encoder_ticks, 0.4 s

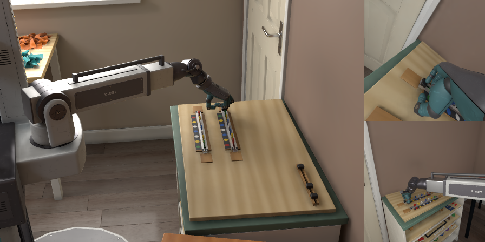R joints -16 87 82 -22 -55 39, 699 148 813, 1 2 -100, 97 -26 1, 12, tips 17 25 104, 18 67 101, 6 36 87, -8 31 78, -18 32 70. Torso joints 543. Base. Camera 72 -1527 1793, 23 84 -50, 96 -29 -3
1861,3035,82,1802,1418,2495,12,17,25,104,18,67,101,6,36,87,-8,31,78,-18,32,70,543,0,0,2048

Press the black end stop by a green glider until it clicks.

1862,3031,82,1800,1423,2497,20,17,24,105,15,81,111,6,37,86,-8,31,78,-18,32,70,542,0,0,2048
